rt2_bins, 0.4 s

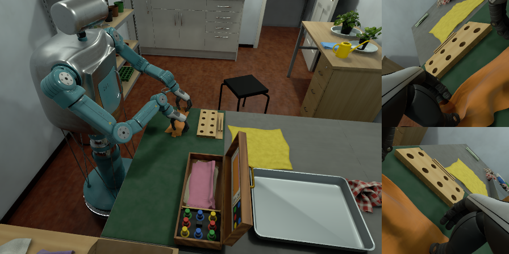R 472 39 31, -2 0 -100, 100 0 -2, 39, tips 15 20 124, 21 73 125, 4 73 125. L 463 225 35, -4 -1 -100, -100 0 4, 28, tips 16 -25 124, 21 -68 125, 4 -69 125. Base. Camera 665 -957 927, -10 75 -66, 99 13 0

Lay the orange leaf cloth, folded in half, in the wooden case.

0 131 128 125 128 133 128 152 128 128 128 128 128 128 128 128 128 129 128 128 128 128 128 212 128 125 128 128 132 128 128 132 128 128 128 128
